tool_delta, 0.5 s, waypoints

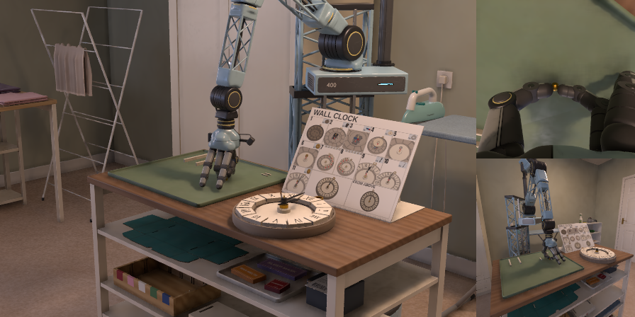R -44 689 2297, -1 100 -2, -40 -2 -92, 7, tips 0 -17 158, 30 117 163, 0 13 160, -30 117 163. Base. Camera 708, 0 26 97, 100 0 0

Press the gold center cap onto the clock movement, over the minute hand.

R550546473501500500493t500502499i500500500m500497499r500495504 B500500500
